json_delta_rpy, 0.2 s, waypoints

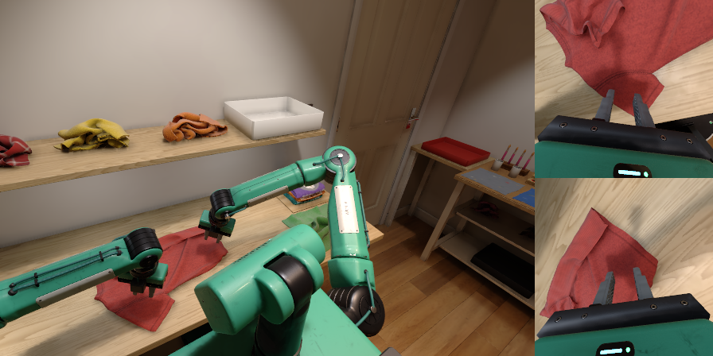R 561 -102 77, 36 5 -93, -58 -77 -26, 32. L 456 151 80, 24 10 -97, -54 -82 -21, 32. Base. Camera -118 170 757, 70 -51 -51, -56 -83 7

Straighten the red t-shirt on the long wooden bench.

{"right": {"position": {"x": -8.3, "y": 1.7, "z": -1.7}, "rotation": {"roll": -3.9, "pitch": -0.8, "yaw": 7.8}}, "left": {"position": {"x": -10.4, "y": 0.5, "z": -1.3}, "rotation": {"roll": -2.9, "pitch": 0.4, "yaw": 6.3}}, "base": {"forward": 0.0, "left": 0.2, "turn_left": 0.0}}
